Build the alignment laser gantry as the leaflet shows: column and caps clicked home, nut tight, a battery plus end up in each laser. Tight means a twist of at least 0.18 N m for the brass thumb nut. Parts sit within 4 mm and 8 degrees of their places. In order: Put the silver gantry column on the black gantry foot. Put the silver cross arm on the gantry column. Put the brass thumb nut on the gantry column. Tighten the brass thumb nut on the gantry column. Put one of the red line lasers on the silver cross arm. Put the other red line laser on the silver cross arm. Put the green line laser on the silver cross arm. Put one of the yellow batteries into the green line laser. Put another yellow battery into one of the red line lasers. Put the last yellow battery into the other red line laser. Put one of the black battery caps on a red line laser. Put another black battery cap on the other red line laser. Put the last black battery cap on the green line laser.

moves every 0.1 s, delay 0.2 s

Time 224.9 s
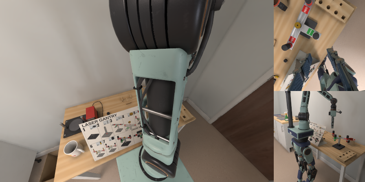C545 R554612346500600501593500462063e508501282

hold
hold
hold
hold
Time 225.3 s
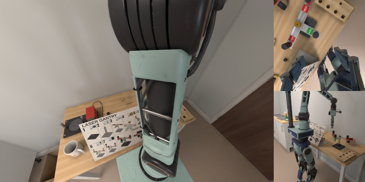C545 R554612345500600500593500462090e508501282

hold
hold
hold
hold
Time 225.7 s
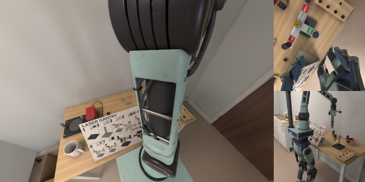C545 R554612345500600500593500462090e508501282

hold
hold
hold
hold
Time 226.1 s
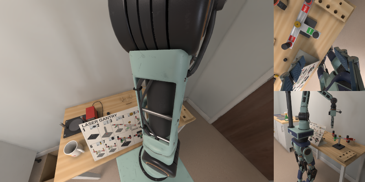C545 R554612345500600500593500462090e508501282

done
